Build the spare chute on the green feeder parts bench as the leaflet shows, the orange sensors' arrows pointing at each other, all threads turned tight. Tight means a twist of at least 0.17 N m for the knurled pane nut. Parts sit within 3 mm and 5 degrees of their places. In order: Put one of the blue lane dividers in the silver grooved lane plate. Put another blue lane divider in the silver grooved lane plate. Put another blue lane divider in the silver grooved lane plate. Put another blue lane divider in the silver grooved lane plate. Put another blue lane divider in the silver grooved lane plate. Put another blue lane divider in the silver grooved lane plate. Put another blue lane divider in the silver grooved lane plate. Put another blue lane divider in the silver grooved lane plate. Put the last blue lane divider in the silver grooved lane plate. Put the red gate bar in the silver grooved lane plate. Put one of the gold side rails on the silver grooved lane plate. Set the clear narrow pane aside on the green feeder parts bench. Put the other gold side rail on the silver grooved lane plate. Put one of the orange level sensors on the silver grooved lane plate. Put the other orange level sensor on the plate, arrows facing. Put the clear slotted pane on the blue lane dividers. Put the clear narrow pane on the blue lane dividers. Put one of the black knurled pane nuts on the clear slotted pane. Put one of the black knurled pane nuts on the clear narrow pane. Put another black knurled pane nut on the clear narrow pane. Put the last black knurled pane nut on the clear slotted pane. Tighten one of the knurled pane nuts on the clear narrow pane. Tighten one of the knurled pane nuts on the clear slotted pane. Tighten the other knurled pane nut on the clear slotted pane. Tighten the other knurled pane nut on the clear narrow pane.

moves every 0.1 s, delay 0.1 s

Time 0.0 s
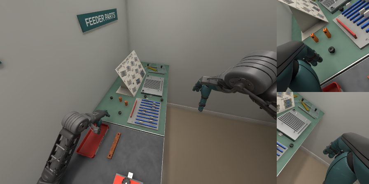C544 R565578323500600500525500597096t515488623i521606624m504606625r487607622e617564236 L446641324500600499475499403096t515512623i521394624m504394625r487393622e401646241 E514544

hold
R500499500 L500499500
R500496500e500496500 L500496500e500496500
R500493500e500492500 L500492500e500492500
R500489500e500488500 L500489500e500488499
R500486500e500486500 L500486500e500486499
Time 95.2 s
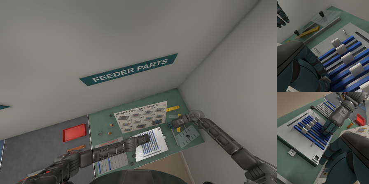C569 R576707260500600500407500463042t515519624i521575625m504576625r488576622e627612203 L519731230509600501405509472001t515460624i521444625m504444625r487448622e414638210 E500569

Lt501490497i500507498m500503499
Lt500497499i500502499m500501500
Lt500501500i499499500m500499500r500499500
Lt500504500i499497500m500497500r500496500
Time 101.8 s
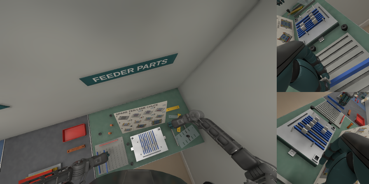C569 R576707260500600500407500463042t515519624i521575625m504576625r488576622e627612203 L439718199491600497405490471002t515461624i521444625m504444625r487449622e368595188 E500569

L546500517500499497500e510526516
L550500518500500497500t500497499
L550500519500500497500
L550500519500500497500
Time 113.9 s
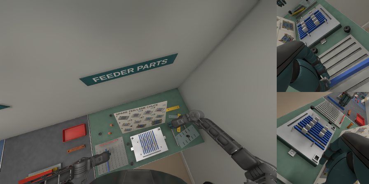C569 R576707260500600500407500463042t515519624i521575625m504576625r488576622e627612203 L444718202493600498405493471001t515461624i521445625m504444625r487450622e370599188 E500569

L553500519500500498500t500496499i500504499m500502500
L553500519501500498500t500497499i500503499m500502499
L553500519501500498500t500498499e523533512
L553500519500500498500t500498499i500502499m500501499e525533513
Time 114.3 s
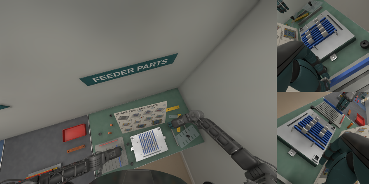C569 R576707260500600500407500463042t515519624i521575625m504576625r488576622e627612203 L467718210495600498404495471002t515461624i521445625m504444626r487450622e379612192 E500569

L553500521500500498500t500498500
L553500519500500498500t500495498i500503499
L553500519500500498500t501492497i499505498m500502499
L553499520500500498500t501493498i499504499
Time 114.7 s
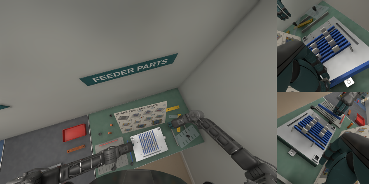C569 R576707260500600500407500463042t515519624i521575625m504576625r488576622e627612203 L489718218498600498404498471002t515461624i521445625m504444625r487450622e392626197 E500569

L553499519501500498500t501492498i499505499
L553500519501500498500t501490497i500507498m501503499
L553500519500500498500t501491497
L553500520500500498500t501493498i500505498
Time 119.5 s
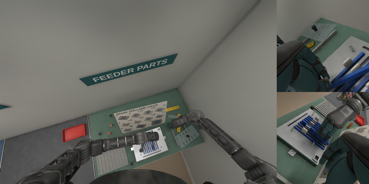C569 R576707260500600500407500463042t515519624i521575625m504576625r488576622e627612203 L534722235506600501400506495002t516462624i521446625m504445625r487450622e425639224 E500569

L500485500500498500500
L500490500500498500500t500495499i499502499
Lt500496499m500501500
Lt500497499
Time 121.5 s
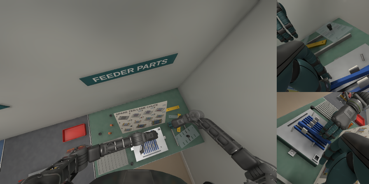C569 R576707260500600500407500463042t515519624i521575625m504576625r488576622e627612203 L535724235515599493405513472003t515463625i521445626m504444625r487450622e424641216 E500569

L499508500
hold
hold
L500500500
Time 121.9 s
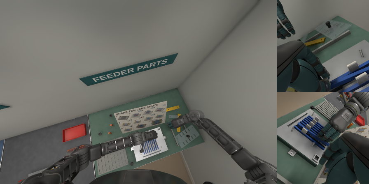C569 R576707260500600500407500463042t515519624i521575625m504576625r488576622e627612203 L535726235515599493405513472003t515463625i521445626m504444625r487450622e425641216 E500569

hold
L500500499499498500500
L500500498500496500500
L500501497
L501502498
L500503500
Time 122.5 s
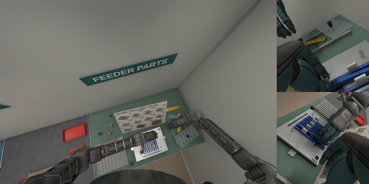C569 R576707260500600500407500463042t515519624i521575625m504576625r488576622e627612203 L535726235515599494406513468003t515463625i521445626m504444625r487450622e425641213 E500569

L500504499
hold
hold
hold
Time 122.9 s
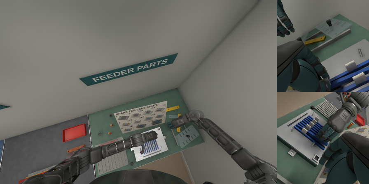C569 R576707260500600500407500463042t515519624i521575625m504576625r488576622e627612203 L535727234515599494406513468003t515463625i521445626m504444625r487450622e426641213 E500569

L501502500
L501503500
L501504500
L500504500
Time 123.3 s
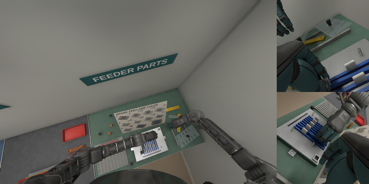C569 R576707260500600500407500463042t515519624i521575625m504576625r488576622e627612203 L535728234515599494406513468003t515463625i521445626m504444625r487450622e427641213 E500569

L500503500
L500502500
L500502500
L500503501
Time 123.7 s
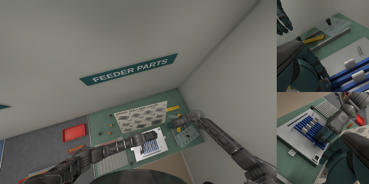C569 R576707260500600500407500463042t515519624i521575625m504576625r488576622e627612203 L535729234515599494406513468003t515463625i521445626m504444625r487450622e427641213 E500569

L500503501
L500503501
L500502501
hold
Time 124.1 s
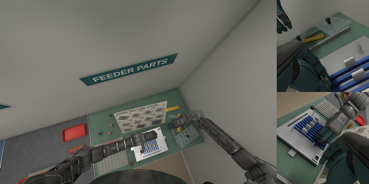C569 R576707260500600500407500463042t515519624i521575625m504576625r488576622e627612203 L535730235515599494406513469003t515463625i521445626m504444625r487450622e428641214 E500569

hold
hold
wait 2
L499500500
hold
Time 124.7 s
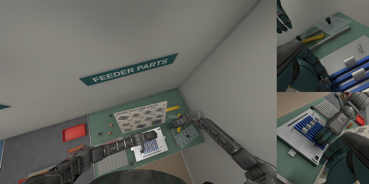C569 R576707260500600500407500463042t515519624i521575625m504576625r488576622e627612203 L535730235515599494406513468003t515463625i521445626m504444625r487450622e428641214 E500569

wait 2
Lt500499500i500501500
Lt500499500i500501500
Lt500502500i500498500m500498500r500498500
Lt500504500i500495500m500495500r500495500
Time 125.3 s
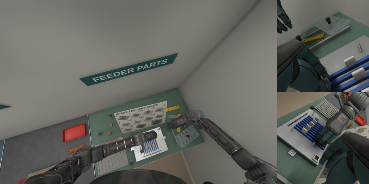C569 R576707260500600500407500463042t515519624i521575625m504576625r488576622e627612203 L535730235515599494406513468004t515463625i521445626m504444625r487450622e428641214 E500569

Lt500504500
Li500496500r500491500
Li500499500
hold
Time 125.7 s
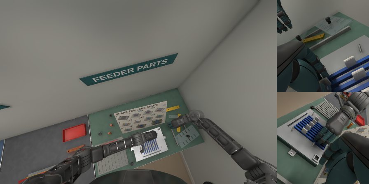C569 R576707260500600500407500463042t515519624i521575625m504576625r488576622e627612203 L535731235515599494406513468013t515467625i521440626m504439625r487442621e428641214 E500569

hold
hold
L500487500t500502500i500498500m500498500r500498500
L498474500500501500500
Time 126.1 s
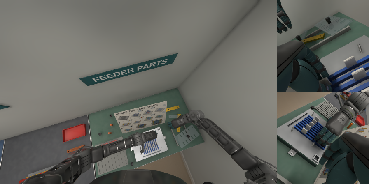C569 R576707260500600500407500463042t515519624i521575625m504576625r488576622e627612203 L535729235515599494406513468013t515467625i521439626m504439625r487438622e427641214 E500569

L490464496500502501500m500499500
L481462492501503502500
L472462487501505502500
L465464485501507502500
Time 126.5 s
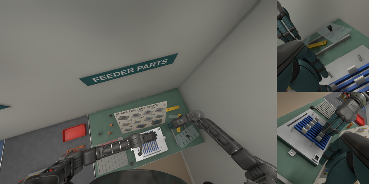C569 R576707260500600500407500463042t515519624i521575625m504576625r488576622e627612203 L528713232513599494404511473016t515469625i521438626m504438625r487437622e414638212 E500569

L459468485502509502500
L457472485502511502500
L454477487502514503500
L451481489503517503500
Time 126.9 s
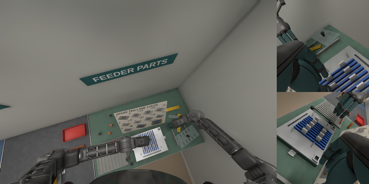C569 R576707260500600500407500463042t515519624i521575625m504576625r488576622e627612203 L510701226509599496401509488016t515469625i521438626m504438625r487437622e395629215 E500569

L449488490503521502500
L448494491502523502500
L448501495502526502500
L447507497503528501500
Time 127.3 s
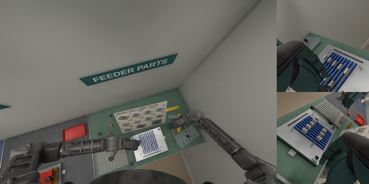C569 R576707260500600500407500463042t515519624i521575625m504576625r488576622e627612203 L488698222506600498402506521016t515469625i521438626m504438625r487437622e381613227 E500569

L447512500503530501500
L448516500503530501500
L451521502502531501500
L451525503502532500500
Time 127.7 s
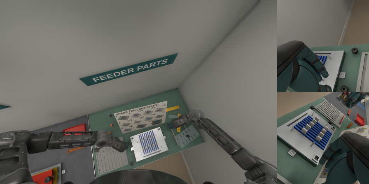C569 R576707260500600500407500463042t515519624i521575625m504576625r488576622e627612203 L466704222504600500420503560016t515469625i521438626m504438625r487437622e376601238 E500569

L453527505502533500500
L454529504502533500500
L457531504502531499500
L462532504502527499500
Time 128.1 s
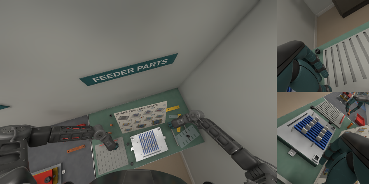C569 R576707260500600500407500463042t515519624i521575625m504576625r488576622e627612203 L447716224506600501456502590016t515469625i521438626m504438625r487437622e378601242 E500569

L475532502502518500500
L490530501501509500500
L498519500
hold
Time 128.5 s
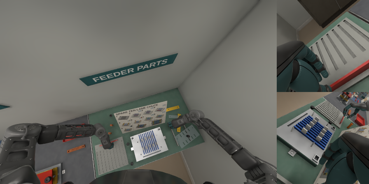C569 R576707260500600500407500463042t515519624i521575625m504576625r488576622e627612203 L441728225507600501471501596016t515469625i521438626m504438625r487437622e382606243 E500569

hold
L500500500
L499501500
L493505496
L487509493
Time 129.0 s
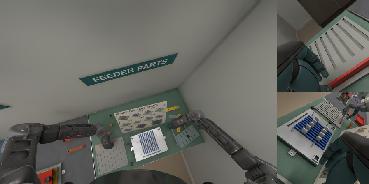C569 R576707260500600500407500463042t515519624i521575625m504576625r488576622e627612203 L440728225507600501471501596016t515469625i521438626m504438625r487437622e382607243 E500569

L485512491
L488513494
L493515496
L497514499
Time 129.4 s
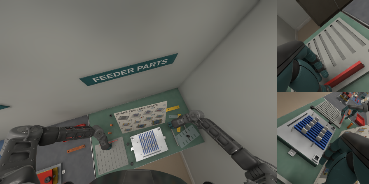C569 R576707260500600500407500463042t515519624i521575625m504576625r488576622e627612203 L435733221507600501471501596016t515469625i521438626m504438625r487437622e383609240 E500569

L500509500
hold
hold
hold
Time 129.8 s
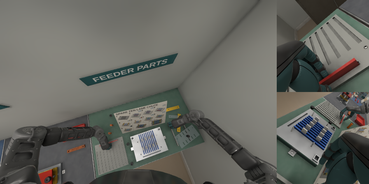C569 R576707260500600500407500463042t515519624i521575625m504576625r488576622e627612203 L434736221507600501471501596016t515469625i521438626m504438625r487437622e384610240 E500569

Lt500494500i500506500m500505500r500505500
hold
Lt500494500m500505500r500505500
Lt500496499i500504499m500501500r500503500
L500496500t500499500i500501500m500502500e499496504
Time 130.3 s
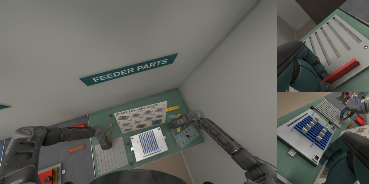C569 R576707260500600500407500463042t515519624i521575625m504576625r488576622e627612203 L434736221507600501471501596005t515463625i521444626m504443625r487443622e384610240 E500569

L500489500
L500480501t500499500
L500471499t500498499i500501499
L500468500
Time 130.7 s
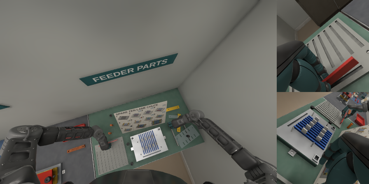C569 R576707260500600500407500463042t515519624i521575625m504576625r488576622e627612203 L434729221507600501471501596004t515463625i521444626m504444626r487444622e380605241 E500569

L500471500t500498499
L500480500
L500491499
Lt500497499
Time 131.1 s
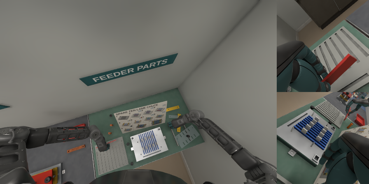C569 R576707260500600500407500463042t515519624i521575625m504576625r488576622e627612203 L434720221507600501471501596004t515463624i521444625m504444626r487444622e376599239 E500569

L501500500i501501500
Li501502500
Lm500501499
hold
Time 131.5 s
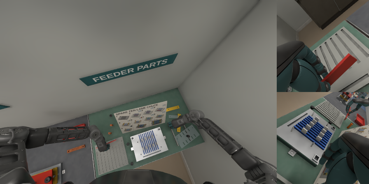C569 R576707260500600500407500463042t515519624i521575625m504576625r488576622e627612203 L434720221507600501471501596004t515462624i522444626m504444626r487444622e376599239 E500569

Lt499497500i499502499
Lm501501499
hold
Lt500497499
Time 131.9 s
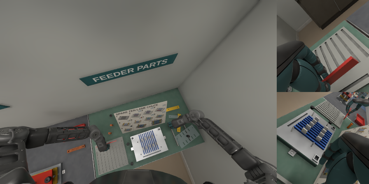C569 R576707260500600500407500463042t515519624i521575625m504576625r488576622e627612203 L434720221507600501471501596004t515463625i521444625m505444625r487444622e376599239 E500569

Lm500502500
L502500499
L516500496t500497499
L533500493500501499500
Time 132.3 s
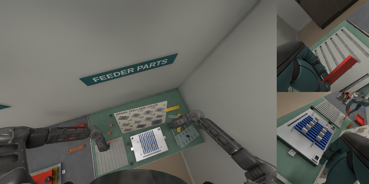C569 R575707260500600500407500463042t515519624i521575625m504576625r488576622e627612203 L436720221507600501471501596003t515463625i521444625m504444626r487444622e376600240 E500569

L547500490501501498500e520517515
L552500489m499502499
L553500489500500499500t501496499
L554500488499500498500
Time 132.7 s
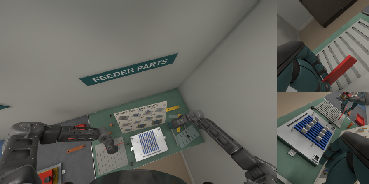C569 R576707260500600500407500463042t515519624i521575625m504576625r488576622e627612203 L457720216509600502472501596003t515463625i521444625m504444625r487444622e386609246 E500569

L553500488500500498500
L553500489500500498500
L553500489500500498500
L553500488m501502499
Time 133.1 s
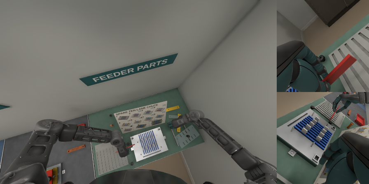C569 R576707260500600500407500463042t515519624i521575625m504576625r488576622e627612203 L480720211511599502472502596003t515462625i521444625m503445625r487444622e400619248 E500569

L553500488500500498500
L553500488i500503499e541518503
L553500489501501498500
L553500489m500501500
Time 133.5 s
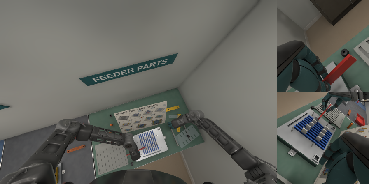C569 R576707260500600500407500463042t515519624i521575625m504576625r488576622e627612203 L502720207514599502473502596003t515463625i521444625m504445625r487444622e417627249 E500569

L553500488500500498500t500495499
L552501489500500498500t500495498
L547506490500500497500
L540513491501500497500i500503500
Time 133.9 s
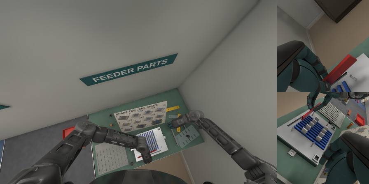C569 R576707260500600500407500463042t515519624i521575625m504576625r488576622e627612203 L524721202516599502473502596003t515462624i521444625m504444626r487444622e435633246 E500569

L524520494502500496500m500502499
L511522497502500496500
L500516500
hold
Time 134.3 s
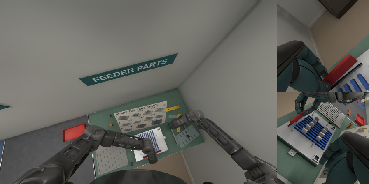C569 R576707260500600500407500463042t515519624i521575625m504576625r488576622e627612203 L530729200520598504473502596003t515462624i521444626m504444626r487444622e442636240 E500569

Li499503499
Li499502498
Lt500495499
hold
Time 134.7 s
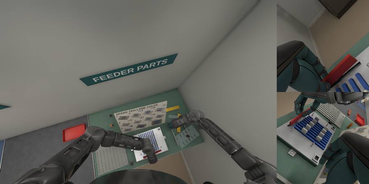C569 R576707260500600500407500463042t515519624i521575625m504576625r488576622e627612203 L530729200521598504473502596003t515462624i521444625m504444625r487444622e442636240 E500569

hold
Li500503499m500502499
L500500500500500499500
L500501500499501496500
